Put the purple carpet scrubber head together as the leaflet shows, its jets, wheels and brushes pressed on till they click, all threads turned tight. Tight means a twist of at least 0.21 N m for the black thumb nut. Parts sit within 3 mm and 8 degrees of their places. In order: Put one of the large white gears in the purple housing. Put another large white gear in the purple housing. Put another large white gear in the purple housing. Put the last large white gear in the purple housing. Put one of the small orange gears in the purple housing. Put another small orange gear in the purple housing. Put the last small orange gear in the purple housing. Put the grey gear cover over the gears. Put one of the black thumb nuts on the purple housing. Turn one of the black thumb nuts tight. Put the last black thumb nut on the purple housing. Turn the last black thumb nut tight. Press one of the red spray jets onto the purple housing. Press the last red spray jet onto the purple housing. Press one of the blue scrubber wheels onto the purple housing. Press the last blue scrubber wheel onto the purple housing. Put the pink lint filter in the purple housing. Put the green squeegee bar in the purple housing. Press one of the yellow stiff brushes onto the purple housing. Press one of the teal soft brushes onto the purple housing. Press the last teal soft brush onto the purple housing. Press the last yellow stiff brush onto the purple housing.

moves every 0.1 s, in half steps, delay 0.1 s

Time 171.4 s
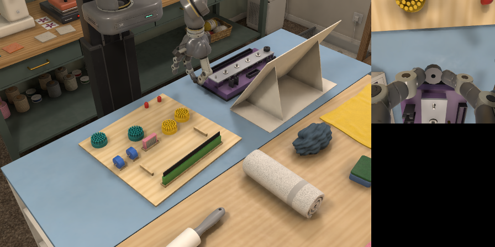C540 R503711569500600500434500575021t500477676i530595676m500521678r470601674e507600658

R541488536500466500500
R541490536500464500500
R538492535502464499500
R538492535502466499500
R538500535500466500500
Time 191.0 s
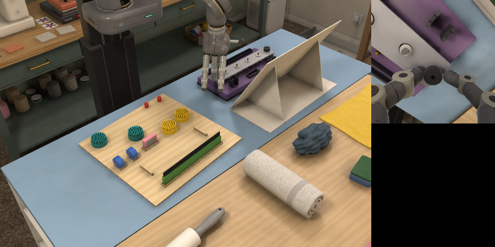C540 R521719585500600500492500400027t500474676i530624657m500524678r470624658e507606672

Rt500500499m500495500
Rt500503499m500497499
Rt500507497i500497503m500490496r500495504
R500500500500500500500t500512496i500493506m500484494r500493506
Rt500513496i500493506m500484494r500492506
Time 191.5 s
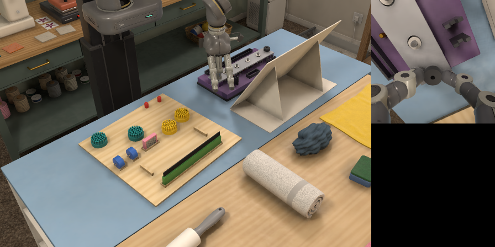C540 R521719585499600500516500401022t500476676i530624658m500521678r470624658e507606673

R499498498500522500500i500492506m500483494r500492506
R499498498500560500500t500512496i500492506r500492506
R499498498500584500500i500492506r500492505e500498500
R500498500500592500500i500492505r500492505
R500498500500594500500i500492505r500492505
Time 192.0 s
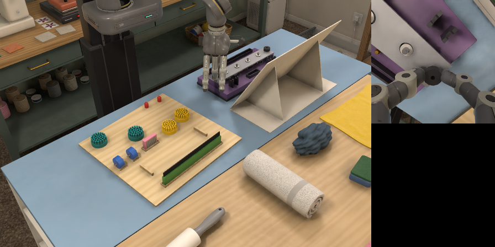C540 R521719585500600500477500403020t500477676i530612667m500521678r470611667e507606672

R500498500500594500500r500492505e499498498
R500498500500592500500i500493504r500492505
R500498500500592500500r500491504
R500498500500592500500e500498500
R500498500500592500500i500497501m500483493r500495502
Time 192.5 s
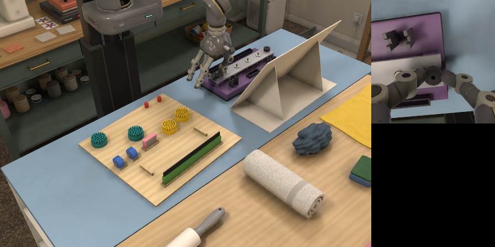C540 R521719585500600500409500458020t500477676i530602674m500521678r470599674e507605671

R500498500500594500500
R500498500500594500500i500497501e498498501
R500498500500592500500i500496501
R500498500500592500500
R500498500500592500500e499498498
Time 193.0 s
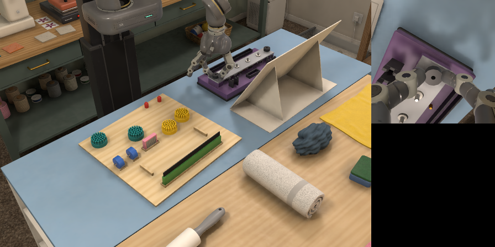C540 R521719585500600500411500545020t500477676i530597675m500521678r470594676e507604671

R500498500500592500500
R501498502500592500500
R500498500500594500500e500500500
R502498499500594500500t500508497m500488495
R503498501501592502500t500502499m500496499
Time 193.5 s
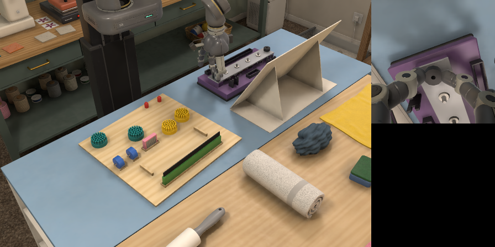C540 R521719585500600500480500598020t500477676i530594676m500521678r470594676e506604671

R502498499500586500500t500499500m500501500e500500500
R502498499500528500500t500498500m500502500
R500498500500454500500t500497500m500503500
R500500500500414500500t500495500i500502499m500504500r500502499e501502502
R498500501500406500500t500495500i500514493m500504500r500515492
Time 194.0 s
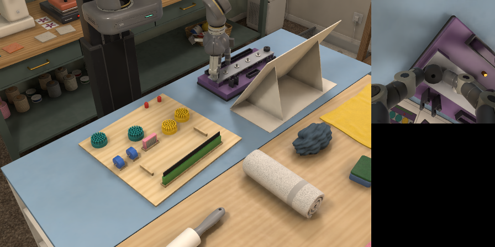C540 R521719585500600500517500599026t500475676i530594676m500524678r470594676e506603671

R498500501500406500500i500517491r500520489
R498500501500406500500t500498500i500520488r500517490e501504502
R499500498500406500500i500514490r500514490
R500500500500408500500i500512491r500511491
R500500500500408500500i500508494r500509493e500504504
